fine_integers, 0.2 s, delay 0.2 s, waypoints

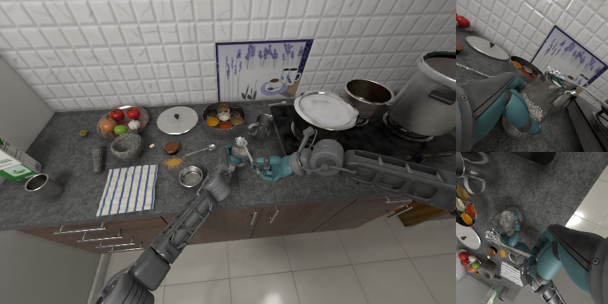R 517 -194 167, 48 87 -10, 4 -14 -99, 0, tips 19 40 106, 19 52 108, 7 45 63, -10 43 55. L 651 -223 60, 25 -89 -38, -96 -27 0, 65, tips 16 -7 125, 20 -87 127, 4 -87 125, -13 -88 122. Base. Camera 231 -24 656, 58 -19 -79, -32 -95 0
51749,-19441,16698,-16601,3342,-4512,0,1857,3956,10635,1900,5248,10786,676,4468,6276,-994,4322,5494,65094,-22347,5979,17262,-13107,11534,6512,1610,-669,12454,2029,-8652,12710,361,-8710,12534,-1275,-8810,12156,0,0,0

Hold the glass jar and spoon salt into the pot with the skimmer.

51589,-19463,14580,-16015,1604,-6360,0,2023,4873,10121,2109,4350,10199,673,4467,6285,-1071,4290,5518,65084,-22277,6047,17291,-13032,11665,5022,1787,-4388,11846,2044,-7467,12730,472,-7025,12316,-1258,-8325,12156,9,23,5
